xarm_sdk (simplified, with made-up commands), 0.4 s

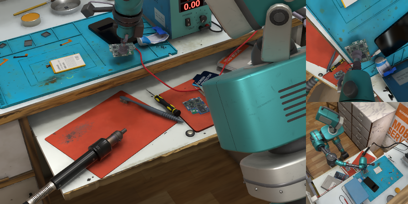R 591 71 114, 22 11 -97, 94 -31 18, 0. Camera -422 440 772, 73 -32 -61, -44 -89 -7
arm.set_servo_cartesian([591.1, 70.7, 114.1, 169.7, -9.8, 73.6])
arm.set_gripper_position(0)

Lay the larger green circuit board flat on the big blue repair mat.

arm.set_servo_cartesian([595.4, 73.4, 93.3, 178.2, -1.2, 72.4])
